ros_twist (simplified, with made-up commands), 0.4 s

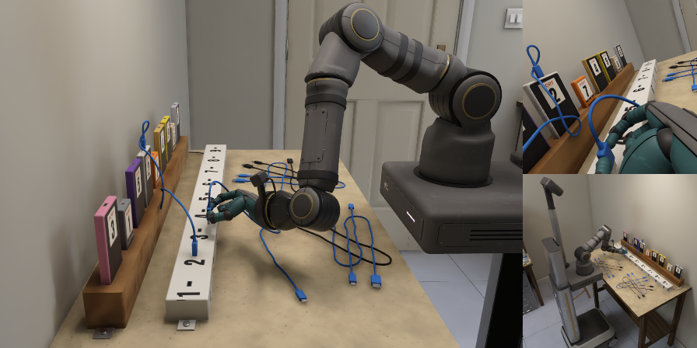R 545 94 887, 93 -3 -36, -3 -100 1, 5, tips 14 27 90, 17 50 92, 5 38 53. Base. Camera 484 907 1243, -4 -94 -33, -100 4 1

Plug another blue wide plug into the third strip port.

twist: {linear: {x: 0.023, y: 0.003, z: -0.014}, angular: {x: 0.00, y: 0.00, z: 0.00}}
gripper: {position: 0.000}
thumb: {thumb_x: -0.001, thumb_y: -0.002, thumb_z: 0.001}
index: {index_x: -0.001, index_y: 0.000, index_z: 0.001}
middle: {middle_x: 0.000, middle_y: 0.000, middle_z: 0.000}
cmd_vel: {linear: {x: 0.000, y: 0.000}, angular: {z: 0.000}}
